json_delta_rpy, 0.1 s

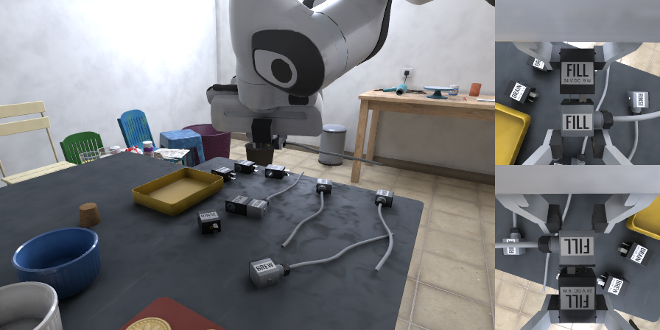R 679 -33 104, -15 26 -95, 87 49 0, 30. L 639 36 104, 22 -39 -89, -87 -50 0, 27. Camera 276 493 269, 63 -70 -34, -74 -67 1

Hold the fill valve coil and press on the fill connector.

{"right": {"position": {"x": -0.5, "y": 1.6, "z": 0.1}, "rotation": {"roll": 0.1, "pitch": 0.2, "yaw": 0.1}, "grip": 0.24}, "left": {"position": {"x": 0.5, "y": -0.9, "z": -0.4}, "rotation": {"roll": -0.2, "pitch": -0.2, "yaw": 0.0}, "grip": 0.20}}
